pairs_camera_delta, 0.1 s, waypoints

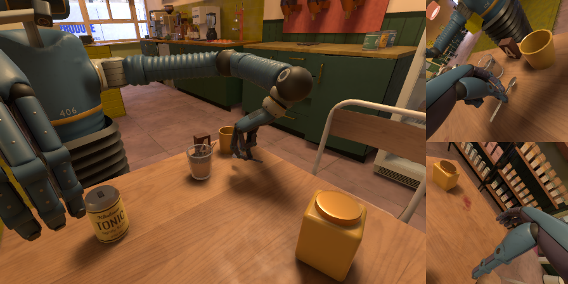R -181 39 227, 4 88 47, 76 29 -58, 116, tips 15 -27 139, 23 111 142, 6 111 142, -11 112 137. L 106 38 649, 1 88 47, 100 -2 1, 4, tips 17 -35 144, 23 -60 143, 5 -49 141, -9 -35 60. Camera 1225, -4 -88 -48

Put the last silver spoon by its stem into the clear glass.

R: position x=+0 y=+0 z=+0 | L: position x=-9 y=-26 z=-14 rotation rx=-5.4 ry=-1.2 rz=-6.4 grip=-4 thumb thumb_x=-1 thumb_y=-6 thumb_z=-1 index index_x=+0 index_y=+0 index_z=+0 middle middle_x=+1 middle_y=+8 middle_z=-4 ring ring_x=+0 ring_y=+0 ring_z=+0
